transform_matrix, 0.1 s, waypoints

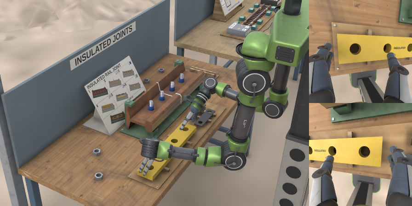R 490 -100 85, 33 25 -91, 8 -97 -24, 126, tips 0 -75 145, 12 75 146, -12 74 146. L 491 257 86, 33 -26 -91, -8 -97 24, 126, tips 0 75 145, 12 -74 147, -12 -74 147. Base. Camera -326 1613 1415, 43 -73 -54, -86 -51 0
right matrix: 0.942 0.083 0.326 0.490 -0.003 -0.967 0.255 -0.100 0.336 -0.241 -0.910 0.085; gripper: 0.126; thumb: 0.000 -0.075 0.145; index: 0.012 0.075 0.146; middle: -0.012 0.074 0.146
left matrix: 0.940 -0.085 0.329 0.491 0.003 -0.966 -0.257 0.257 0.340 0.243 -0.909 0.086; gripper: 0.126; thumb: 0.000 0.075 0.145; index: 0.012 -0.074 0.147; middle: -0.012 -0.074 0.147
base: 0.000 0.000 0.000

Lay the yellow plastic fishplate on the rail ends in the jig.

right matrix: 0.939 0.085 0.334 0.490 -0.004 -0.966 0.258 -0.096 0.344 -0.244 -0.907 0.061; index: 0.012 0.074 0.147
left matrix: 0.939 -0.077 0.335 0.491 0.012 -0.967 -0.255 0.256 0.344 0.244 -0.907 0.062
base: 0.000 0.000 -0.001
